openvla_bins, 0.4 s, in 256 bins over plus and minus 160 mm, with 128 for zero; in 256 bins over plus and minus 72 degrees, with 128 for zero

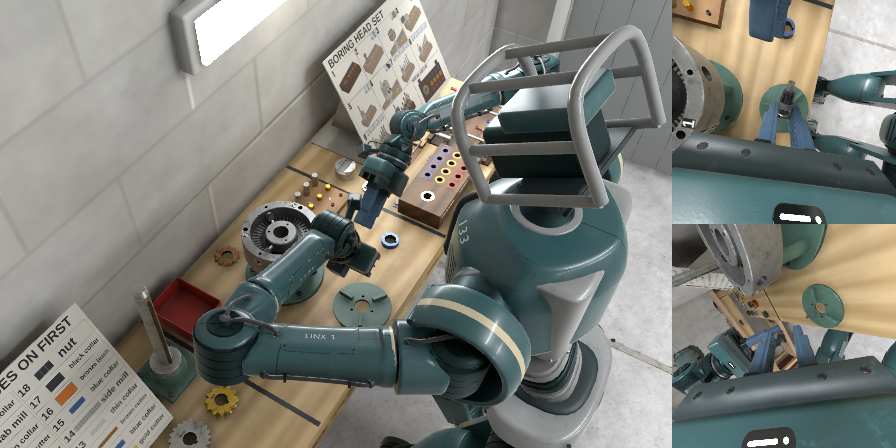R 57 -7 1398, -42 91 0, 49 23 84, 26. L 41 79 1357, 23 31 92, 85 40 -34, 17. Base. Camera 1219, 0 -65 -76

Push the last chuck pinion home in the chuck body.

87 96 180 175 120 106 60 126 113 133 110 106 86 0 128 128 128
